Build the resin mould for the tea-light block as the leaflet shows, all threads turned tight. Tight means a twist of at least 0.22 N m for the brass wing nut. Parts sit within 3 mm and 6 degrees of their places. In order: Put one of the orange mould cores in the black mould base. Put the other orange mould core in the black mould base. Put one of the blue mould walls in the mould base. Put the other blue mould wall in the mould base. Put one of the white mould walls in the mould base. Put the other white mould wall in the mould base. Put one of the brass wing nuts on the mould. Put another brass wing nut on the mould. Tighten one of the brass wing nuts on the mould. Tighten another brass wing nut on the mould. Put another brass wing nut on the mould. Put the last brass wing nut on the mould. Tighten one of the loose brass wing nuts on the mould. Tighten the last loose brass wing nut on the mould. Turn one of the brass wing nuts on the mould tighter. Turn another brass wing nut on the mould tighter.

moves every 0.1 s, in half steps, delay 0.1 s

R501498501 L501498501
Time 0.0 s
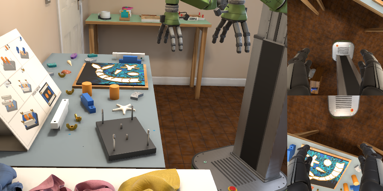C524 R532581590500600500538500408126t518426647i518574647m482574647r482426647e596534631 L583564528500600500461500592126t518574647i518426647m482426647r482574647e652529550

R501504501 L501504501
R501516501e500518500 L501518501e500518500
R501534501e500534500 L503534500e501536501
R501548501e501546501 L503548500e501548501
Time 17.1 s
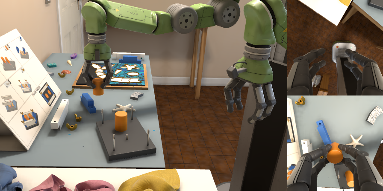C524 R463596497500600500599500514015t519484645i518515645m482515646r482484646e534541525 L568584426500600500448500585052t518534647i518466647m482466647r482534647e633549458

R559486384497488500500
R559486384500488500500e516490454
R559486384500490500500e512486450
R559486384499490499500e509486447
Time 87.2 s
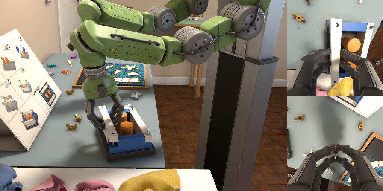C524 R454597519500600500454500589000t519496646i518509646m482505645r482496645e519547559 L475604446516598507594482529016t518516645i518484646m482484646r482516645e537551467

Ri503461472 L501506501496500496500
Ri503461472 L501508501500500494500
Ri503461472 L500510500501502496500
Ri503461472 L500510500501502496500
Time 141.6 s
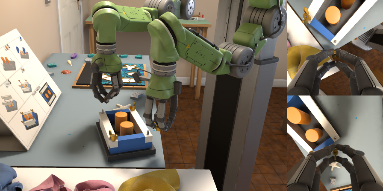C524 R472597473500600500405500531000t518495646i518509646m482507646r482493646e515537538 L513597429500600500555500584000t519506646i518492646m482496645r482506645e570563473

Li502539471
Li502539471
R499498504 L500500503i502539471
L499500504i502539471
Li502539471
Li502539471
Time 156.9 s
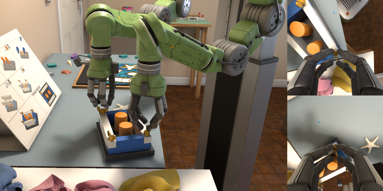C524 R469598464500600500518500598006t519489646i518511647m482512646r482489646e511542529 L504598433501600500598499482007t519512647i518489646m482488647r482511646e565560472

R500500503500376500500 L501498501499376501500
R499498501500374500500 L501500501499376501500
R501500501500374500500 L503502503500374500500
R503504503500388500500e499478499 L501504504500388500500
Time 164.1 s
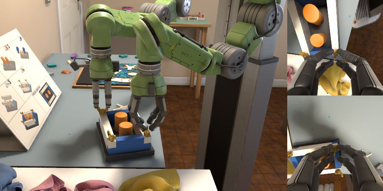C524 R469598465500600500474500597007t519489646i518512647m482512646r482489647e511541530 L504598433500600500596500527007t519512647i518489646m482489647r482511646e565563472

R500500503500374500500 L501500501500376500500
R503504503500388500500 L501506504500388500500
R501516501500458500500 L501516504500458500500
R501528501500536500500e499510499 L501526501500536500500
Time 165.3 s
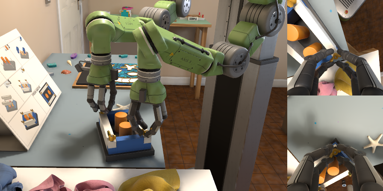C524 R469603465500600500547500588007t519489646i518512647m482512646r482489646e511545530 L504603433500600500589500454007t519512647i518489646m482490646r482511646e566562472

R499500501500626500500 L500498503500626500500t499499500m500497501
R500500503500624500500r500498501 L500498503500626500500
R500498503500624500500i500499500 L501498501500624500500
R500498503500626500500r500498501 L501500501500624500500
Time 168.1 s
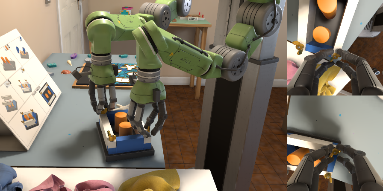C524 R469603465500600500460500592006t519489646i518511647m482512646r482489646e511541530 L504603433501600500591499541007t519511647i518489646m482490646r482511646e565565472

R500500503500626500500 L500500503501624501500m500498501
R500500503500626500500 L500498503500626500500m500497501
R500500503500624500500r500499501 L500498503500626500500
R500498503500626500500 L500498503500626500500m500497501
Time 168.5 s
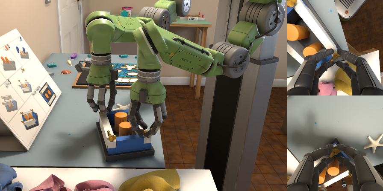C524 R469603465500600499547500588006t519489646i518512647m482512646r482489646e511545530 L504603433500600500589500454007t519512647i518489646m482489646r482511646e566562472

R500498503500626500500 L500498503500624500500
R500500503500626500500 L501500501500626500500t499500500
R500500503501626499500 L501500501500626500500
R500500503501626499500r500498500 L501498501500626500500m500499500
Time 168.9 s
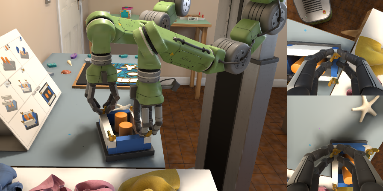C524 R469603465500600499598500518007t519489646i518512647m482512646r482489647e511548530 L504603433500600500519500402007t519511647i518489646m482487647r482511646e567559473

R500500503500624500500 L500498503500624500500m500501500
R501500501500616500500 L499498501500618500500
R501500501500576500500 L500498503500576500500
Ri500499500 L500498503500530500500
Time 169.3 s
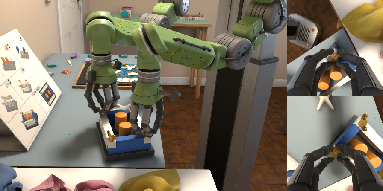C524 R469603465500600500579500439007t519489646i518512647m482512646r482488647e511551529 L504603433501600500440501420006t518511647i518489646m482488647r482511646e567556473

R500498503500506500500
hold
R500496503500494500500 L500496503499494501500
R500484503500466500500 L500484503499466501500t500501500
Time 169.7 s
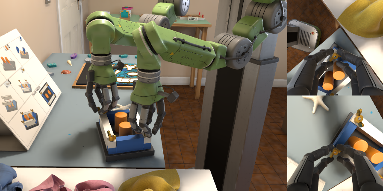C524 R469603465500600500576500435006t519489646i518511647m482512646r482488647e511551529 L504603433501600500436501423006t518511647i518489646m482488647r482511646e568556473

R500470503500434500500 L500470503500434500500
R501474501500404500500r500501500 L500474503500404500500
R501486501500384500500 L500486503500384500500
R501494501500376500500 L501496501500376500500
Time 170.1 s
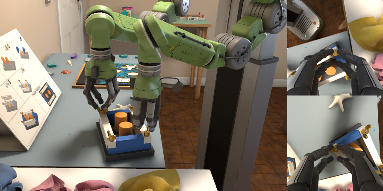C524 R469599465500600500598500481006t519489646i518511647m482512646r482488647e510548529 L504599433500600500483500402007t518512647i518489646m482488647r482511646e567556473

R500498503500376500500 L501498501500376500500
R501500501500374500500 L501498501500376500500
R501498501500374500500 L500498503500374500500
R501498501500374500500 L500498503500374500500
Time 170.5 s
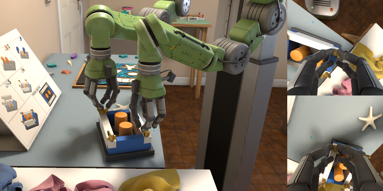C524 R469599464500600500576500565006t519489646i518511647m482512646r482488647e510545529 L504599433500600500566500425007t518512647i518489646m482488647r482511646e566559472

R500498503500376500500 L503498503500376500500
R501498501499376499500 L501498501500376500500
R500498503497374500500 L501500501500374500500
R501498504499374501500 L501500501500374500500
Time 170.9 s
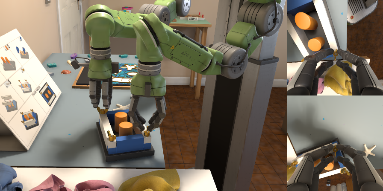C524 R469599464500600500497500600006t519489646i518511647m482512646r482488647e511542529 L504599433500600500600500505007t518512647i518489646m482488647r482511646e565563472

R501500504499374501500 L503498503500376500500
R503502503500376500500 L500500503500376500500
R501504501500388500500 L500504503500388500500
R500516500500458500500 L501516501500458500500
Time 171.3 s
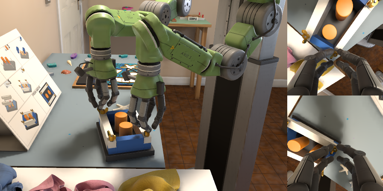C524 R469599465500600500420500560006t519489646i518511647m482512646r482489647e511539530 L504599433501600500559500581007t518512647i518489646m482488647r482511646e565564471

R501526501500536500500 L501526501500536500500
R501520501500582500500 L501522501500584500500
R501508501500598500500 L500506503499600501500
R500500503499602501500 L501500504500606500500
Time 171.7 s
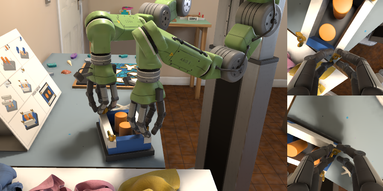C524 R469603465500600500445500584006t519489646i518511647m482512646r482490646e511542530 L504603433500600500583500555007t518512647i518489646m482489647r482511646e565565472

R500500503499602501500 L501500504500606500500m500499500
R500500503500604500500 L500500503500606500500
R499500501500604500500i500501500r500498500 L500500503500606500500t500499500
R500500503500602500500 L500500503501606499500
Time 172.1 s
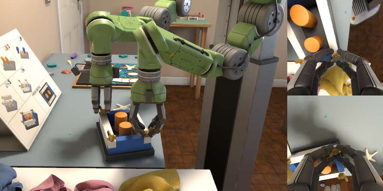C524 R469603465500600500507500600006t519489646i518511647m482512646r482490646e511544530 L504603433500600499600500492007t518512647i518489646m482489646r482511646e566564472

R500500503500602500500r500498501 L500498503501606499500
R500498503500604500500 L500498503500606500500
R500498503500606500500r500498501 L500498503500608500500m500498501
R500500503500610500500r500498501 L500500503500614500500
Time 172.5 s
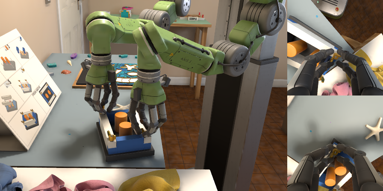C524 R469603465500600500572500569007t519489646i518512647m482512646r482489646e511547530 L504603433500600500566500425007t518512647i518489646m482489646r482511646e566561473

R500500503500616500500 L500500503500618500500
R500500503500618500500r500497501 L501500501500618500500
R501502501499614499500 L501500501500614500500
R499504501499604499500 L500502503500604500500
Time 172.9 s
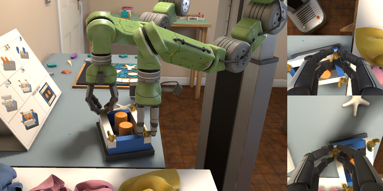C524 R469603465500600500600500494006t519489646i518511646m482512646r482489647e511550529 L504603433501600500489500401006t519511647i518489646m482488647r482511646e567558473

R500504503500596500500 L499504501500594500500m500499500
R500504503500582500500 L499504501500582500500
R500504500500566500500 L499504501500566500500t499502500
R499504501501538499500 L500504503500538500500
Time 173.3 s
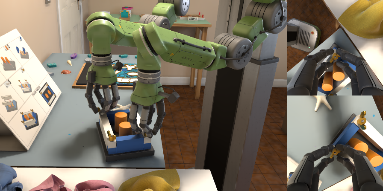C524 R469604465500600499577500436005t519489646i518510646m482512646r482489646e511552529 L504604433500600500432500426004t519509646i518489646m482488646r482511646e568556473

Re500490500 L500502503500514500500t499504501e507458504
R499504501500504500500i500503501r500497501 Lt499504502
hold
Lt498504502
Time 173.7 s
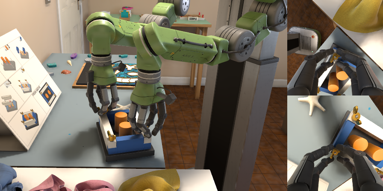C524 R469604465500600500569500428005t519489646i518510646m482512646r482489646e510551529 L504604433500600500425500434005t519510646i518489646m482489646r482511646e568550474

R499502501500494500500i500504502 L497502503500506500500t498504502
R499500501500466500500r500496501 L497502503500532500500t498505502m500498501
R499494501500442500500i500504502 L499504504500558500500
R499480501500454500500r500497501 L500504503500566500500
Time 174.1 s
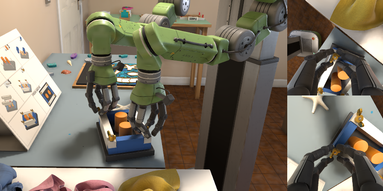C524 R469603465500600500579500439007t519489646i518512647m482512646r482487647e510551529 L504604433500600500416500446005t519510646i518489646m482488646r482511646e568550474

R500468503500480500500r500500501 L499502504500558500500t498506502
R500474503i500499499r500502499 L499502504500536500500
Ri500498499r500503499 Lt498507502
hold
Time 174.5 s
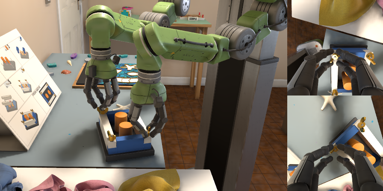C524 R469599465500600500587500451008t519489646i518513647m482512646r482487647e510549529 L504604433500600500403500475005t519510646i518489646m482488646r482511646e569549474

Lt497508502
Lt497508503
hold
R500500503 Lt497509503
hold
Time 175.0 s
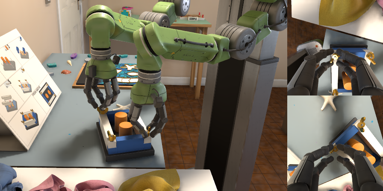C524 R469599465500600500587500451007t519489646i518512647m482512646r482488647e510549529 L504604433500600500403500475005t519510646i518489646m482489646r482511646e569548474

Lt497509503
hold
Lm500498501
Lt497510503
R501492504500492500500 L499502504500484500500
R504476504500478500500 L499498504500452500500
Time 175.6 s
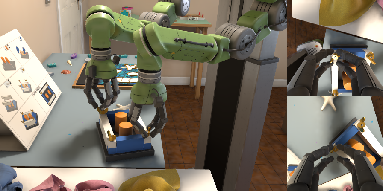C524 R469599465500600500588500452007t519489646i518512647m482512646r482488647e510549529 L504604433500600500403500474006t519511646i518489646m482489647r482511646e569548474

R517470508500458500500 L497484503500442500500
R534476511500436500500 L496462504500460500500
R548488516500420500500 L486450500500462500500t499503501m500501500
R553496517500412500500 L473456496500440500500t501496499
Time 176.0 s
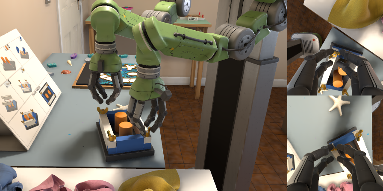C524 R475594466500600500600500493007t519489646i518512647m482512646r482488647e514548532 L503598433500600500419500441015t516520649i518489646m482487647r482511646e568548473

R553500517500410500500 L459470491500418500500t502493497m500501499
R553504515501408499500 L450488488500410500500t502493497
R553506515501412499500 L447498485500408500500t502496499
R551508516501418499500 L446502487500406500500t501498500
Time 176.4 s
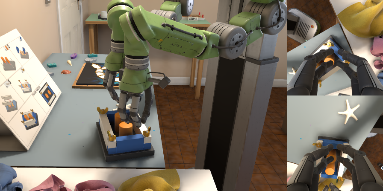C524 R485594469500600500588500548007t519489646i518512647m482512646r482488647e519548536 L494594431500600500460500408008t518513646i518489646m482488646r482511646e561547470

R543510513500434500500 L446502487500408500500
R528510511500454500500e514492517 L447504488499414501500
R517508508500474500500 L456506491499428501500
R509508505 L470508494499450501500
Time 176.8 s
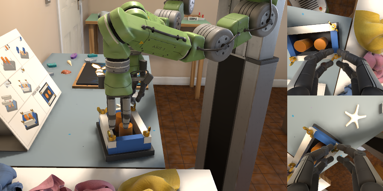C524 R492596471500600500560500580007t519489646i518512647m482512646r482488647e523548540 L483595427501600500522500402007t518512647i518489646m482488646r482511646e550548465

R504506501 L483510495499472501500
L493508499499488501500
R501500501 L499504501
L500502503
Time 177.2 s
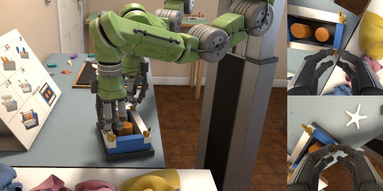C524 R493598471500600500558500581007t519489646i518512647m482512646r482488647e524548541 L479598426501600500540499408007t518512647i518489646m482488646r482511646e546548463

hold
hold
hold
R501504501500506500500 L501504501
R501512501500518500500 L501510501500504500500
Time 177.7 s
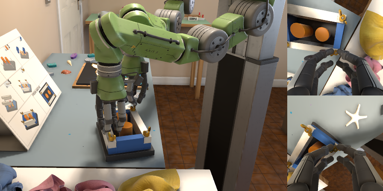C524 R493598471500600500559500581007t519489646i518512647m482512646r482488647e524548541 L479598426500600500540500408007t518512647i518489646m482488646r482511646e546548463

R503522503500544500500 L501522501500532500500
R501528501500566500500 L501530501500562500500
R501522501500570500500 L503522503500578500500
R500510503500566500500 L501508501501582501500
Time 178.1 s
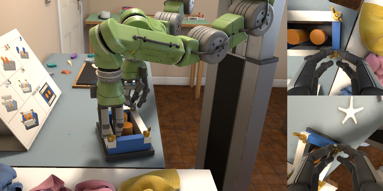C524 R493602471500600500579500561007t519489646i518512647m482512646r482488646e524551541 L479602426501600500519500402006t519511647i518489646m482488646r482511646e546549463

R500502503500578500500 L500502500501592501500
R500504503500596500500 L499502501500602500500t499503501
R500506503500602500500 L499504501500602500500
R500506503500594500500r500499501 L499506501500596500500t499505502m500501500
